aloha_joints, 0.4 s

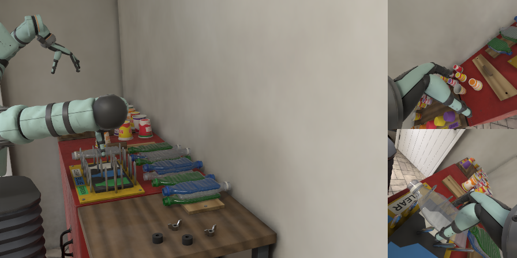R joints 94 63 -79 121 -98 51 166, 416 -49 77, 0 0 -100, 21 98 0, 48, tips 13 -3 105, 13 78 106, 5 37 53. L joints 116 92 -56 120 141 -118 98, 398 250 341, 0 0 -100, -100 0 0, 81, tips 13 10 103, 18 -89 104, 3 -90 105. Torso joints 222. Base. Camera -54 -1397 506, 52 82 -25, 84 -54 -2
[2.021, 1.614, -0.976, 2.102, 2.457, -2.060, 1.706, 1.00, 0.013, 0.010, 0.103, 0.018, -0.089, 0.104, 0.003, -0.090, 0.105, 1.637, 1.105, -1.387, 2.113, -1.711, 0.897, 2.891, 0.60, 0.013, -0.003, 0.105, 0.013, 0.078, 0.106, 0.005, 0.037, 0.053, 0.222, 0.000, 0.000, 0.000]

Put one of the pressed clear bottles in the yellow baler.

[2.022, 1.615, -0.976, 2.103, 2.458, -2.061, 1.707, 1.00, 0.013, 0.010, 0.103, 0.018, -0.089, 0.104, 0.003, -0.090, 0.105, 1.559, 1.068, -1.435, 2.107, -1.837, 0.833, 2.964, 0.41, 0.013, 0.004, 0.106, 0.013, 0.073, 0.107, 0.005, 0.037, 0.053, 0.222, 0.000, 0.000, 0.000]
